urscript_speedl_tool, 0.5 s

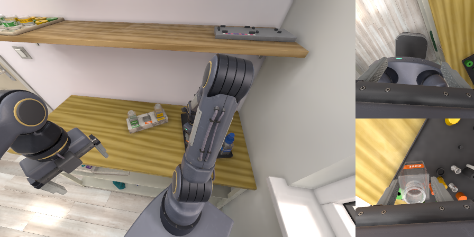R 85 635 448, 0 100 0, 76 0 65, 65. L -258 361 138, 0 100 0, 59 0 81, 110. Base. Head -54 47. Camera 730, 0 74 68, 100 0 0

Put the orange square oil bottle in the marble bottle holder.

speedl(in_tool([0.000, 0.000, 0.001, 0.00, 0.00, 0.00]), a=5) # right
rq_move(144) # right
speedl(in_tool([0.000, 0.000, 0.000, 0.00, 0.00, 0.00]), a=5) # left
rq_move(0) # left
set_base([0.000, 0.000, 0.000])
set_head([0.00, 0.00])
